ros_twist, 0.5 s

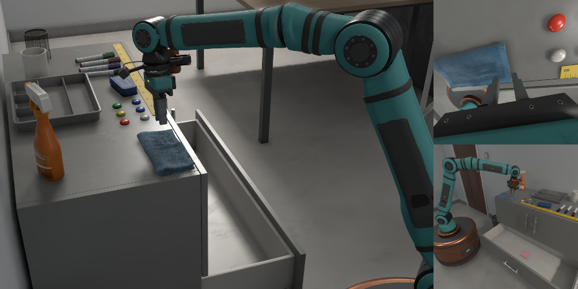R 89 787 566, -10 -11 -99, 67 72 -15, 28. Camera -1091 66 1276, 78 37 -50, 43 -90 1

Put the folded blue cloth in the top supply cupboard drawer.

twist: {linear: {x: 0.002, y: -0.005, z: -0.052}, angular: {x: 0.00, y: 0.00, z: 0.00}}
gripper: {position: 0.027}
